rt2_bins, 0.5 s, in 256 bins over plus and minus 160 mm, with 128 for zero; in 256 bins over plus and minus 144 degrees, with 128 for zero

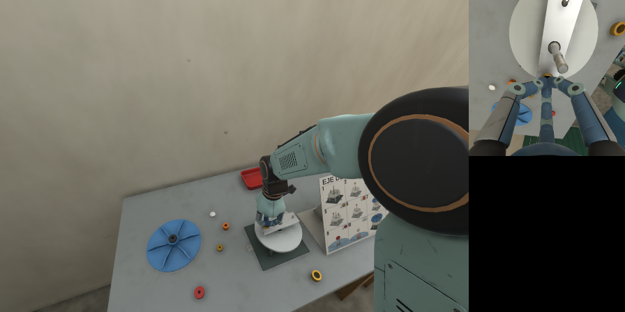R 407 45 152, 1 0 -100, -99 10 -1, 0, tips 0 -7 147, 6 4 147, -6 3 147. Base. Camera 58 200 721, 79 -9 -61, -12 -99 0

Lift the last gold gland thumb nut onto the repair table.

0 128 128 131 128 128 128 223 128 112 130 143 137 131 113 138 131 128 128 128
